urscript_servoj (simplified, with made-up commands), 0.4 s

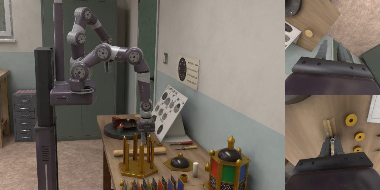R joints 14 50 33 90 1 7 76, 406 -272 839, 1 0 -100, 100 -1 1, 15. L joints 41 -10 19 125 1 40 -12, 269 364 1158, 8 5 -100, -48 87 1, 34. Torso joints 814. Base. Camera 23 -1826 1470, 22 95 -22, 98 -22 3
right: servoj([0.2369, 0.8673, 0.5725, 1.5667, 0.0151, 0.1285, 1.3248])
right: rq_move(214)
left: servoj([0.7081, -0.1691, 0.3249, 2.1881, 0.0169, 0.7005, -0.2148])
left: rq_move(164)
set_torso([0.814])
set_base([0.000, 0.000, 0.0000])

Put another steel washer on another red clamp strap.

right: servoj([0.2094, 0.7788, 0.5668, 1.6307, 0.0106, 0.1576, 1.3437])
right: rq_move(255)
left: servoj([0.7101, -0.1698, 0.3249, 2.1888, 0.0178, 0.7003, -0.2175])
